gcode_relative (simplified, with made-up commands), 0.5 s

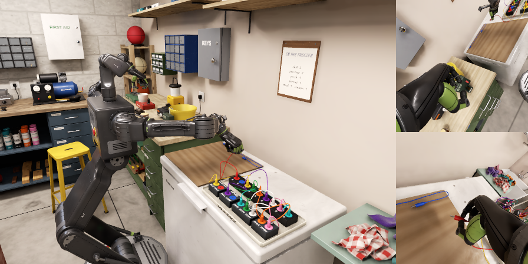R 599 -242 95, 13 6 -99, 55 -83 2, 0, tips 18 35 106, 19 56 108, 7 44 63, -9 40 57, -21 41 52. L 296 398 373, 0 2 -100, -87 49 1, 11, tips 18 -28 106, 17 -66 108, 6 -43 74, -10 -40 66, -21 -39 59. Base. Camera -203 -1239 686, 47 82 -34, 87 -50 0

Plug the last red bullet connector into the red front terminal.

T1 G91 G1 X-57.8 Y-57.7 Z43.6 A-7.1 B10.3 C15.2 S0.0
T1 M100 (middle) 0.0 1.0 -0.5
T1 M100 (ring) -0.5 2.4 -1.5
T2 G91 G1 X0.0 Y0.0 Z0.0 A0.0 B0.0 C0.0 S11.6
